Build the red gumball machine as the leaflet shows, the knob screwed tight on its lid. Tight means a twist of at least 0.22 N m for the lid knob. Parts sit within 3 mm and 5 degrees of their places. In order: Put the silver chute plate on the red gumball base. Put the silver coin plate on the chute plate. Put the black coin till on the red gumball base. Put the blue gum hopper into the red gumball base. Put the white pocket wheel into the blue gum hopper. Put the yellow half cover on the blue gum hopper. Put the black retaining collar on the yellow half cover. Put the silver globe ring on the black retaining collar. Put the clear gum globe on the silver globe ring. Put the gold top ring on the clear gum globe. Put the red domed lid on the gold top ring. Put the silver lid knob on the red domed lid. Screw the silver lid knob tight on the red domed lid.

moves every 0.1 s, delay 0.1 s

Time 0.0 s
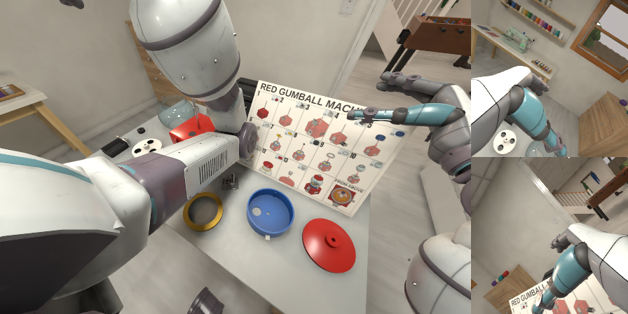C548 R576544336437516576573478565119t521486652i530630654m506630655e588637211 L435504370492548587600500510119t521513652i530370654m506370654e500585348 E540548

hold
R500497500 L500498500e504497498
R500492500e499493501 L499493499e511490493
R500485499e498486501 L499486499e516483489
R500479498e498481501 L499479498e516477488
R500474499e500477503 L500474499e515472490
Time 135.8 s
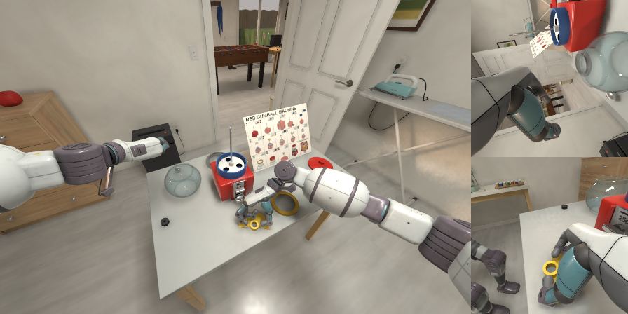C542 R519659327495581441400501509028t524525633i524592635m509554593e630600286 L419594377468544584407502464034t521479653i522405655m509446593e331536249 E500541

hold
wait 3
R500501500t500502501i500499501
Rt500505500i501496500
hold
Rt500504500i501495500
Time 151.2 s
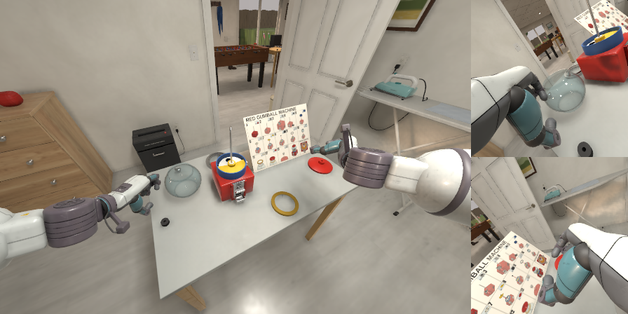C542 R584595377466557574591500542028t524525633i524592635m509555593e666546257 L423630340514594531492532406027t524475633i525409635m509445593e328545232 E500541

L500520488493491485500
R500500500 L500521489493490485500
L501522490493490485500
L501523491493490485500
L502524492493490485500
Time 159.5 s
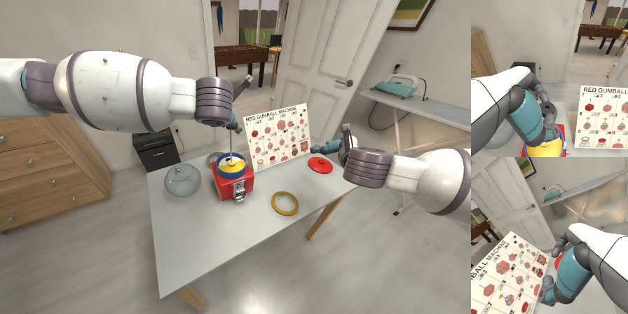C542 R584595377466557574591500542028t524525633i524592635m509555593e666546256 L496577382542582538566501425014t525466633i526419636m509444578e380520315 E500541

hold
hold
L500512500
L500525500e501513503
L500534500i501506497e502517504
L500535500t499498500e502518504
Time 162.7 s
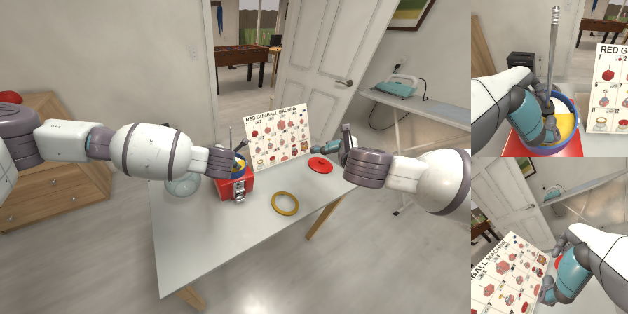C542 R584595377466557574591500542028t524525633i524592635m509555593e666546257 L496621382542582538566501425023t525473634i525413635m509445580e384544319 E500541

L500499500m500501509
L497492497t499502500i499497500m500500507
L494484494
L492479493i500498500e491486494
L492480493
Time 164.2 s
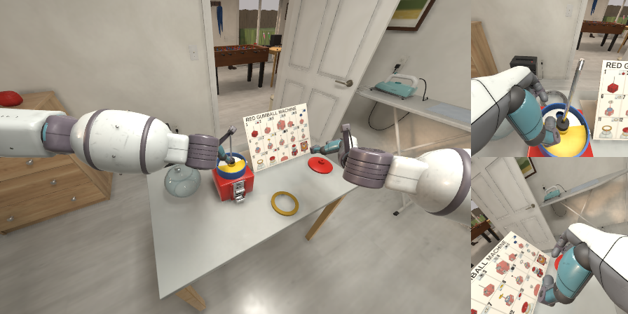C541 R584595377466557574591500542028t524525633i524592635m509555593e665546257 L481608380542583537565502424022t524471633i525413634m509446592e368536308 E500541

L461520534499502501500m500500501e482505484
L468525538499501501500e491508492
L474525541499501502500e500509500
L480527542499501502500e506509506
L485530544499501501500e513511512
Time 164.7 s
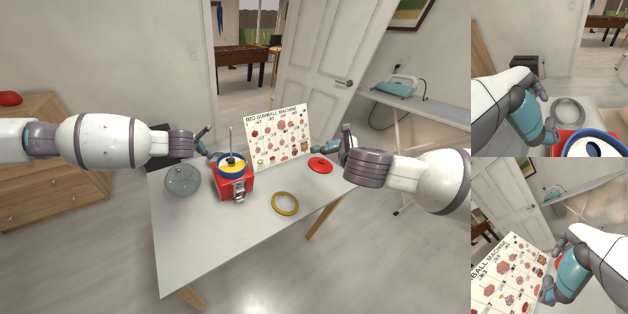C541 R584595377466557574591500542028t524525633i524592635m509555593e666546257 L463620399540585533563501422023t524472633i525412635m509446593e365540304 E500541

L491529546499501501500e518512516
L496531546499501502500e524514520
L502531546499501502500e530515523
L506532545e534516524
L510534542500501501500e537519524
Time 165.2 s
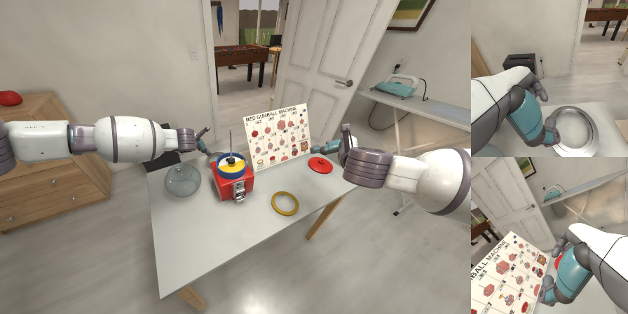C542 R584595377466557574591500542028t524525633i524592635m509555593e666546257 L460637423539587529560500420023t524472633i525412635m509445593e378547315 E500541

L513536536499501502500e538522522
L512532526e532521517
L510527515e523518511
L506515506
L503505501
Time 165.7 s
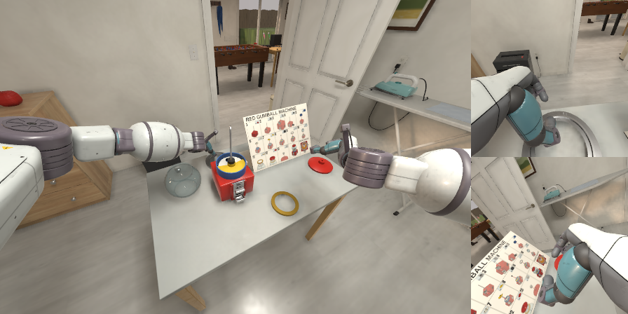C542 R584595377466558574591500542028t524525633i524592635m509555593e665546256 L465653437538588527559499420023t524472633i525412635m509445593e392555322 E500541

hold
hold
hold
hold
L502509501
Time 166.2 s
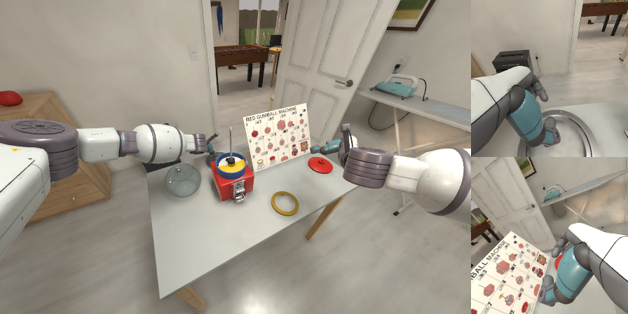C542 R584595377466557574591500542028t524525633i524592635m509555593e665546256 L465653438538588528560500420023t524472633i525412635m509445593e392556322 E500541

L503518501
L504520501500501501500
L503514502
L501507501500500500500
L500503499
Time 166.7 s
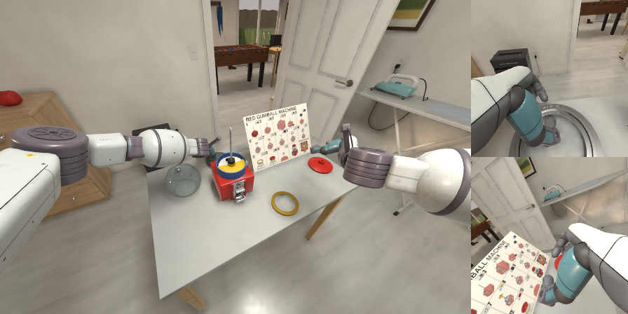C542 R584595377466557574591500542028t524525633i524592635m509555593e665546256 L467660438538588528559500419023t525472633i525412635m509446593e395561323 E500541

hold
L500502500
Lt499501500
L500501500
Lt499498500i500502500
Lt500495500i500505500
hold
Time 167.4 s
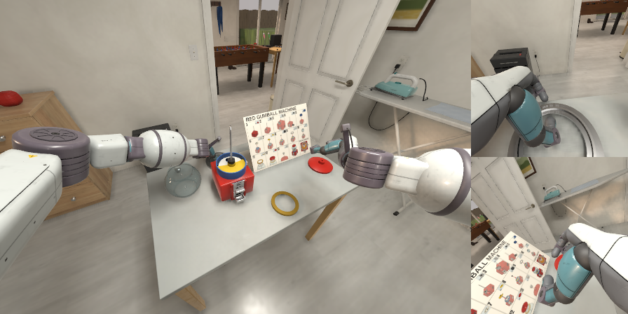C541 R584595377466557574591500542028t524525633i524592635m509555593e666546257 L467660438538588528559500419021t524471633i525413635m509446593e395561323 E500541

Li500505500
Li501505500
Lt500498500i501505500
Li501505500
Lt499497500i500505500
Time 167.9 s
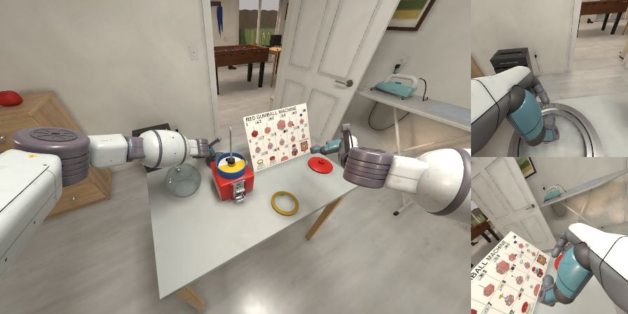C541 R584595377466557574591500542028t524525633i524592635m509555593e666546257 L467661438538588528559500419013t525466633i526421635m509446593e395561323 E500541

L500500501t499497500i500505500
Lt500496500i499500500
Lt500501500i500501500
L500501500t501497498i501503498m500500498
Lt501494497i502508496m500501496
Lt501491497i502509496
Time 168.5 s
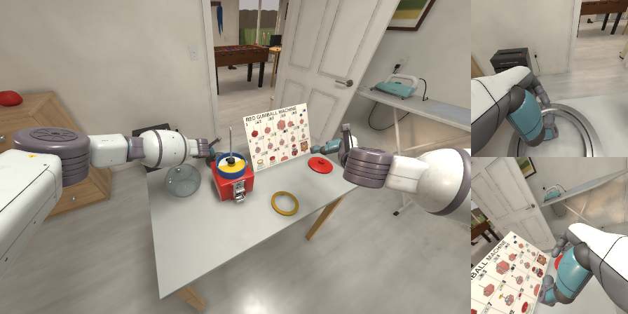C541 R584595377466557574591500542028t524525633i524592635m509555593e666546256 L467661438538588528559500419009t525464633i527424635m509445592e395561323 E500541

Lm500500496
Lt500491497i501509497m500500496
Lt500494498i500506498m500500496
Lt500496499i500505499m500500496
Lt500497499i500504498m500500496
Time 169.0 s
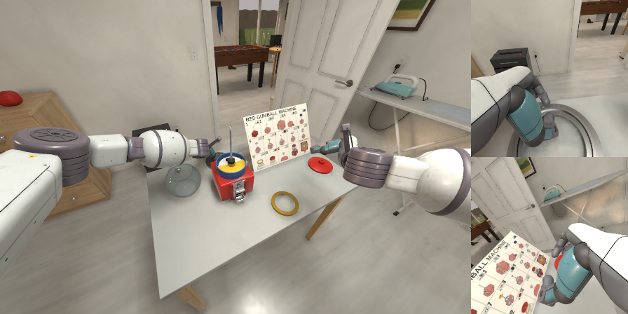C541 R584595377466557574591500542028t524525633i524592635m509555593e666546257 L467661438538588528559500420008t524463633i527425635m509446586e395561323 E500541

Li501504498m500500496
Lm500500496
L500498500m500499497e501495501
L500489500e498489501
L499476499e493484499
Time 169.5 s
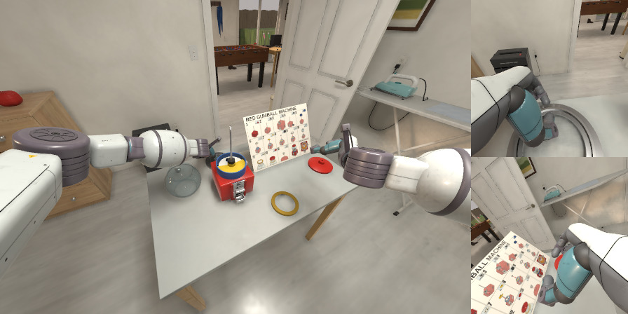C542 R584595377466557574591500542028t524525633i524592635m509555593e666546256 L467660438538588528559500419008t524464633i527425635m509445580e395559323 E500541

L497464495e486478496
L495453493t501496498m500499499e481471494
L493452488t501495498i501506498e478470491
L492450486t501493497i501506498e477469489
L493449485t501492497e478469488
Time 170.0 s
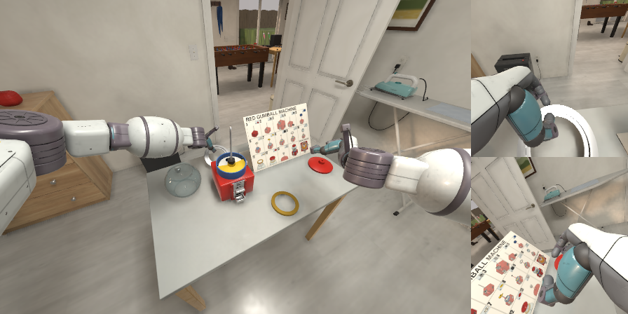C542 R584595377466557574591500542028t524525633i524592635m509555593e666546256 L464638434537588528560501420009t524464634i527426635m509444579e385545319 E500541

L494454484t501491496i501507497e480474488
L495461487t502490495i501508496e485479490
L497472490e489484492
L499485495t502488495i502510496e495490496
Li501510497
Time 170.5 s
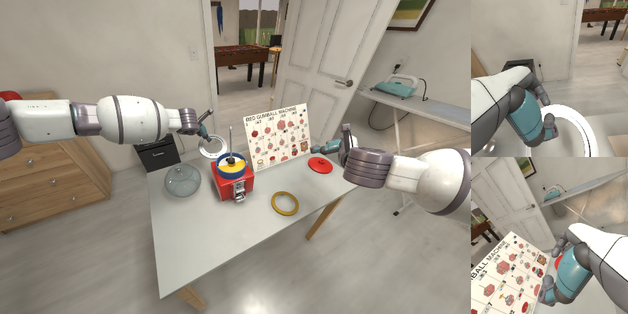C541 R584595377466557574591500542028t524525633i524592635m509555593e666546257 L462618428537588528559501420009t525464634i527426635m509444579e378535315 E500541

hold
hold
L498508509
L495516518
L495525517e510513507
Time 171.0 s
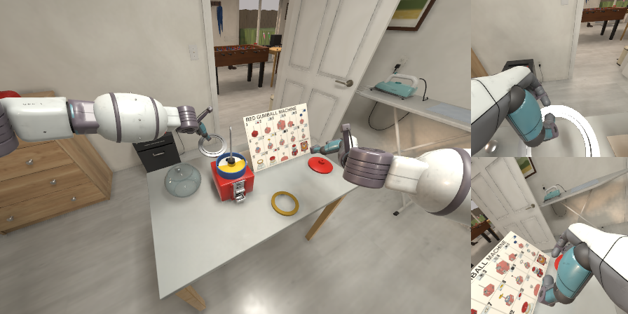C541 R584595377466557574591500542028t524525633i524592635m509555593e666546257 L461620430538588528559500419009t524464634i527426636m509444579e380537316 E500541

L497529511e509514506
L499532504e507518505
L499533501e505520503
L499533499e506519503
L500530500e507517503
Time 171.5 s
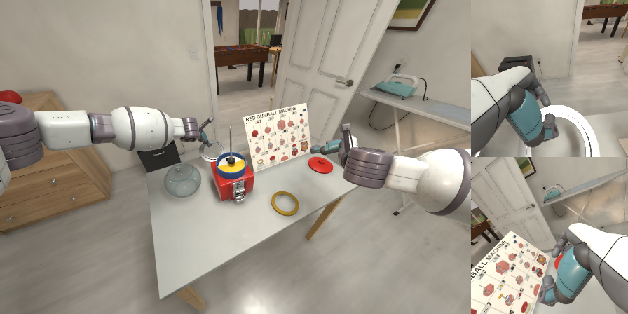C542 R584595377466557574591500542028t524525633i524592635m509555593e666546256 L460636434538589528559500419009t524464634i527426636m509444579e384546318 E500541

L500525500499500499500e505513502
L499519501498500499500e504509502
L498513502496500498500e504506502
L499513502494500497500e506504503
L498514504492500496500e508502504
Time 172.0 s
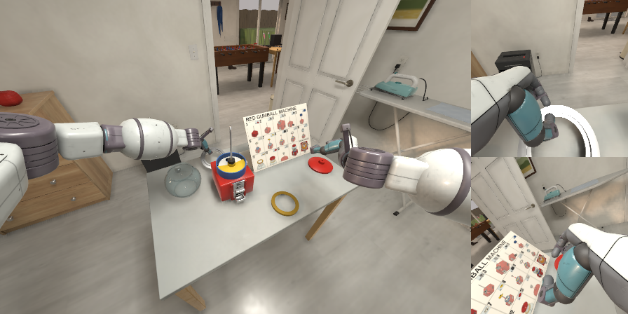C542 R584595377466557574591500542028t524525633i524592635m509555593e665546256 L459648435540589524559495420009t524464634i527426636m509444579e387551320 E500541

L498515505490500494500e510504506
L497513505489500494500e510504505
L497512504490500494500e510505505
L499511503491500495500
L499512501492500496500t501490496i501507497
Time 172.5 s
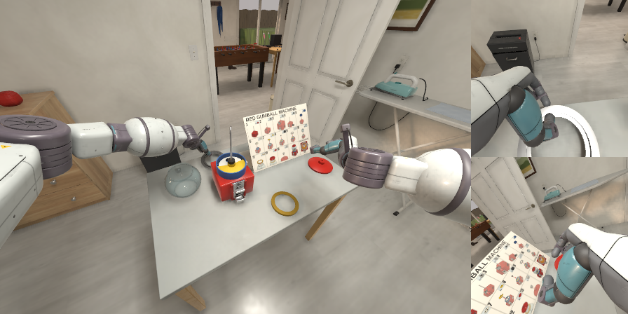C542 R584595377466557574591500542028t524525633i524592635m509555593e666546257 L459656436549587508557475422009t524464634i527426636m509444579e392554323 E500541

L499506501t500497499i500502499
L499502501499500499500t500501500i500499500
L500499500
Lt500502500i500498500
Lt500502500i500498500m500500501
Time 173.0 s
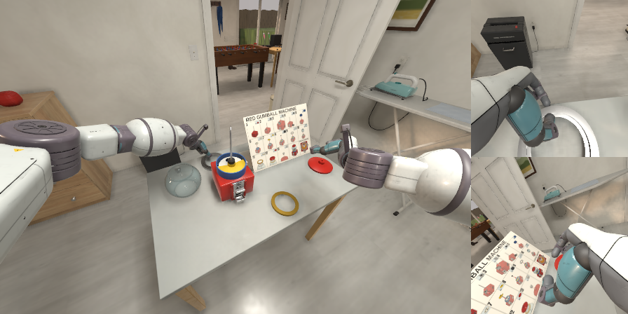C541 R584595377466557574591500542028t524525633i524592635m509555593e666546257 L459658436551586503556469424010t524465634i527425636m509444579e393556323 E500541

Lt500504500i499496500
Lt500505499i499492499m500501506
Lt500507499i499489499m500502509
Lt500507500i499490499m500502509
Lt500503500m500500507
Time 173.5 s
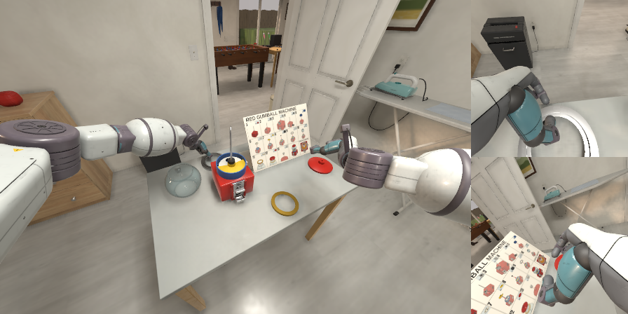C542 R584595377466557574591500542028t524525633i524592635m509555593e665546257 L459658436551586503556469424021t524472633i526416635m509446586e393556323 E500541

Lt500499500m500500505
hold
Lm500500502
hold
hold
L500490500
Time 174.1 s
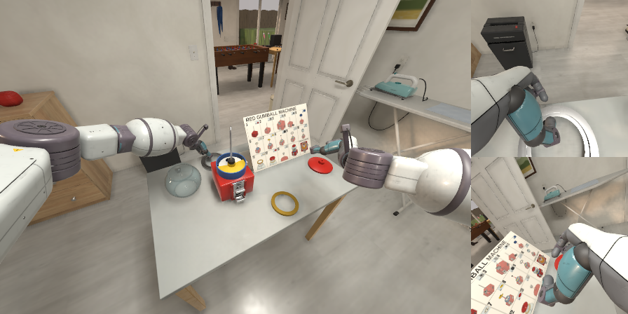C542 R584595377466557574591500542028t524525633i524592635m509555593e665546257 L459658436551586503556469424023t524472634i525411635m509446592e393556323 E500541

L500480500
L501480501502505501500
L503488501504511502500e496493499
L506494502505515502500
L509496503505516502500
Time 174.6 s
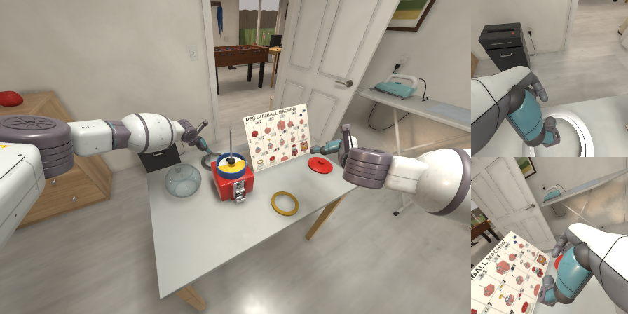C541 R584595377466557574591500542028t524525633i524592635m509555593e666546257 L460651437550587501549473417023t524472634i525411635m509446592e391552322 E500541

L510498502506517502500
L510499502507517502500
L510500502507517502500
L511500502506517502500e503507501
L511501502506517502500e504508501
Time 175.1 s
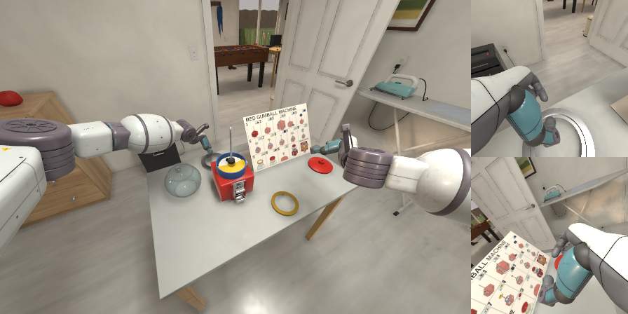C541 R584595377466557574591500542028t524525633i524592635m509555593e666546257 L465650438545589496520485403023t524472634i525411635m509446592e391556322 E500541

L511501502506517501500e504511500
L510501502506517501500
L509502502506517502500
L510504501506517502500
L509504501506516502500
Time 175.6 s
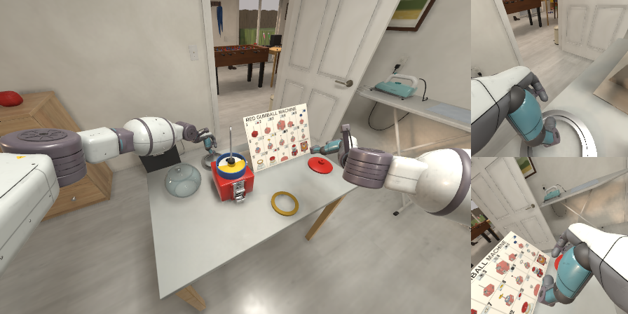C541 R584595377466557574591500542028t524525633i524592635m509555593e666546257 L471651439539592491486497401023t524472634i525411635m509446592e394564322 E500541

L506505501505513502500
L503504500504509501500
L501502500502505500500
hold
L500500500
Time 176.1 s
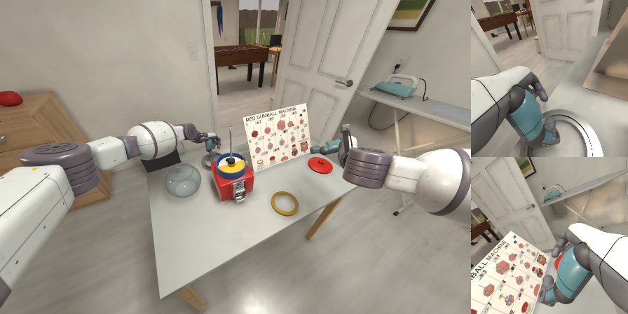C542 R584595377466557574591500542028t524525633i524592635m509555593e666546257 L472653439536593491471502404023t524472634i525411635m509446592e396570321 E500541

hold
hold
hold
L501510500
L503519499e507509501
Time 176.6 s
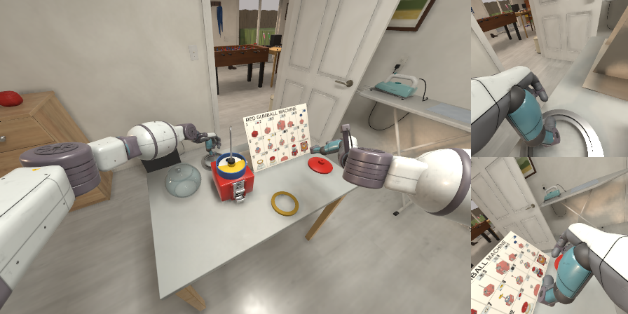C541 R584595377466557574591500542028t524525633i524592635m509555593e665546257 L472654439536593491471502404023t524472634i525411635m509446592e397571322 E500541

L504522499e508510501
L503515500
L501509500
hold
hold
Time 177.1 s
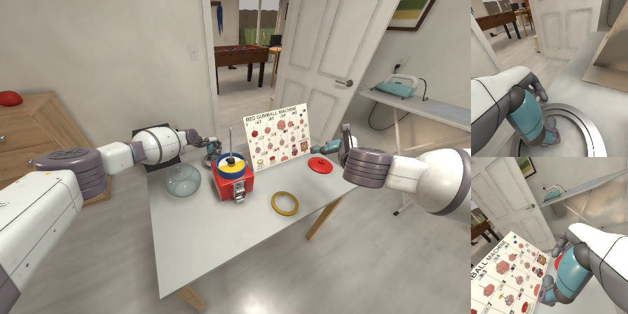C541 R584595377466557574591500542028t524525633i524592635m509555593e666546257 L474661439537593491471502404023t524472633i525411635m509446592e399574322 E500541

hold
L500502500
L500501499t500499500i500501500
Lt500496500i501505500
Lt500496500
Lt500496500i501505500
Li500504500
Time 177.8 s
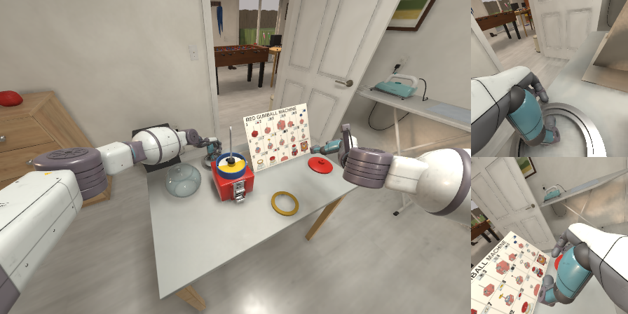C541 R584595377466557574591500542028t524525633i524592635m509555593e666546257 L474661438536593491471502404018t525469633i526416635m509446592e399574322 E500541

Lt499498500i500504500
Lt499498500i500504500
Lt499497500i500504500
L500500501t500497500i501504500
Lt500497500i501504500
